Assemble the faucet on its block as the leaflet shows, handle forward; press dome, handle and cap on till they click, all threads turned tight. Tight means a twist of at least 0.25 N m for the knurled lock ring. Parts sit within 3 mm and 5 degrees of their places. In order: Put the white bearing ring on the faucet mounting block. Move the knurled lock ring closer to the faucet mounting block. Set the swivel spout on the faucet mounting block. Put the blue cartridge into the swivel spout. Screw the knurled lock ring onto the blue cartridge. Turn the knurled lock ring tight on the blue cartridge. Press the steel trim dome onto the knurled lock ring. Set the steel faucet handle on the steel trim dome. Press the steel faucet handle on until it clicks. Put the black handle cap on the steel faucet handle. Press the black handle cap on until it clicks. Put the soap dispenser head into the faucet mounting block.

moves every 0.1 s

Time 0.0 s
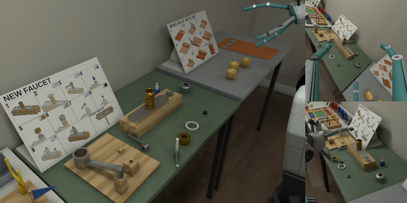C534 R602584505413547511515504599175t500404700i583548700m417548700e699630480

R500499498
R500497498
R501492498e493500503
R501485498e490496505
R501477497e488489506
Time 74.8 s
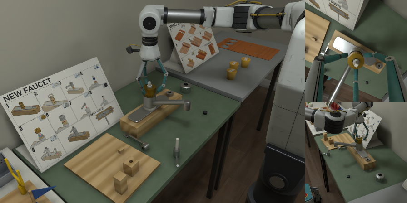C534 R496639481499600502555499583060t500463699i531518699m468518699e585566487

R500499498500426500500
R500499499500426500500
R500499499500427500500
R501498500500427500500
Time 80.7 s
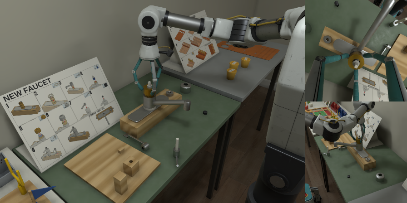C534 R496639481500600498441499419056t500466699i530518699m469517699e585578482

R500499498500427500500i503501500
R500499498500427500500m499501500
R500498499500427500500t500499501
R500499499501426500500
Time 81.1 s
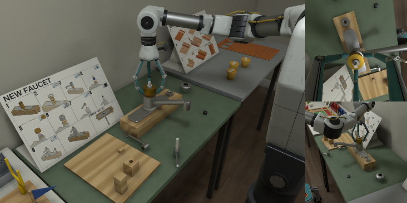C534 R496639481502600499516499401060t500463699i531518699m468518699e584574484

R500498499500426500500
R500499498500426500500
R500498498500427500500
R501499498500427500500
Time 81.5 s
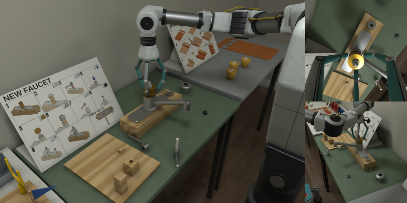C534 R496639481502600501582499443060t500463700i531518699m468518699e584571485

R501498498500427501500
R500498498500426501500
R500499498500426500500
R500499498500426500500
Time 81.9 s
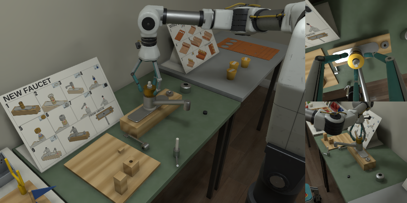C534 R496639481501600502598499520060t500463700i531518699m468518699e585568486

R500499499500427500500
R501499499500427500500
R501499499500427500500
R501498498500426500500
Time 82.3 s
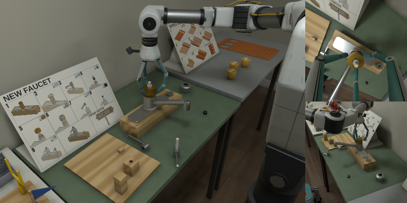C534 R496639481499600502554499584060t500463700i531518699m468518699e585566487

R500498498500430500500
R500498498500448500500
hold
hold
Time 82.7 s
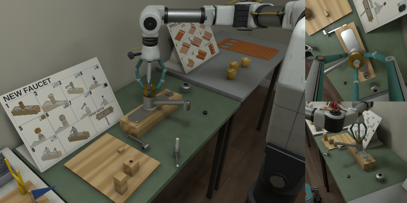C534 R496639481499600501505499600060t500463700i531518699m468518699e586564488

R500499499
hold
hold
Rt500503500i498499500m502499500
R500500499t500505500i496498500m504498500
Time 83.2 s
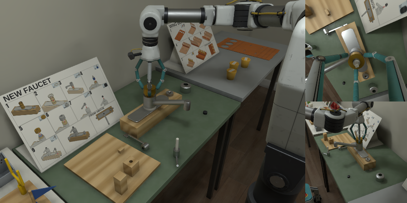C534 R496639481499600501502499600057t500465700i530518699m469518699e586564488

R500500499500504500500t500505500
R500499499500510500500t500506500i496498500m504498500
R500499498500528500500i496498500m504498500
R500499498500545500500t500502499i499499500m501500500
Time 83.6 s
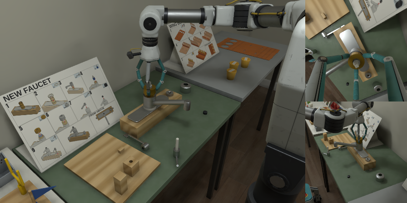C534 R496639481499600501518499598049t500469700i527516700m473516699e586564488

R500499498500559500500t500516495i480489494m519488494
R500499499500565500500t500531489i462479485m536478485
R500499499501568500500t500539485i452474477m545472478
R501498499501569500500t500537486i453475478
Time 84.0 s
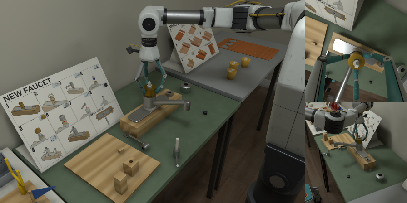C534 R496640481500600501571499571045t500472698i526514699m475515699e585566487

R501498499501569500500t500535488i454476479m543473480e499511497
R501498499500569500500
R502498499500569500500t500534488i455476479
R502498499500569500500i455477480m542474481
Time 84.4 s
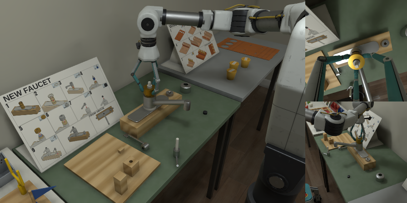C534 R496640481501600501600499494045t500472698i526514699m475515699e584569486

R502498499500569500500
R502498499500569500500
R502498498500569500500
R502498498500569500500
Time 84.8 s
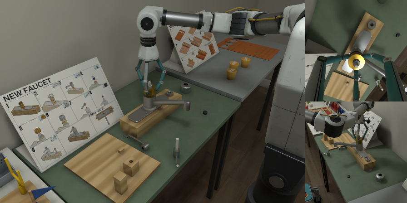C534 R496640481501600500569499428045t500472698i525515699m474515699e584572485

R502498498500569500500
R502498498500569500500
R501498498500569499500
R501498498500566499500
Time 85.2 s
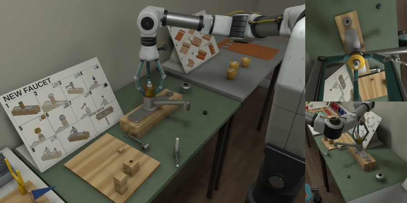C534 R496640482501600499501499400045t500472698i525515699m474515699e584575484

R501498497500548500500t500533489i457477480m544475480
R501498497500528500500
Rt500532489m542474480
Ri455480481m541473481
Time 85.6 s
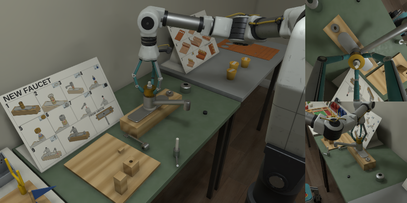C534 R496640482501600498469499405045t500472698i526513699m476516699e584576483

hold
hold
R501498497500514500500i454481480
R501498497500528500500
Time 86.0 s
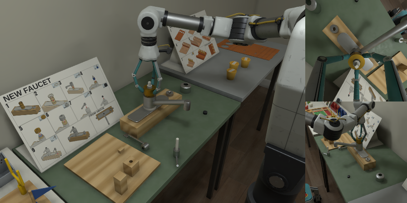C534 R496640482501600498466499406045t500472698i526514699m475516699e584576483

R501498497500539500500
R501498497500541500500i454482481m540472481
R501498497500531500500i453484481m538469481
Rt500531490i452487480m536466481
